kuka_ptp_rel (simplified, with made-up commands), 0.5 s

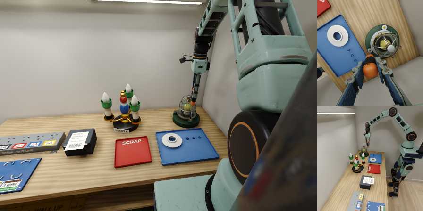R joints 11 43 0 79 0 58 -88, 603 -113 235, 0 -1 -100, 98 -22 0, 31. Torso joints 454. Base. Camera -87 187 580, 85 -13 -51, -14 -99 2

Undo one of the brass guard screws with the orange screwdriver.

PTP_REL {A1 4.04, A2 -0.96, A3 6.22, A4 0.27, A5 -4.60, A6 0.72, A7 -22.54}
GRIP(0.0)
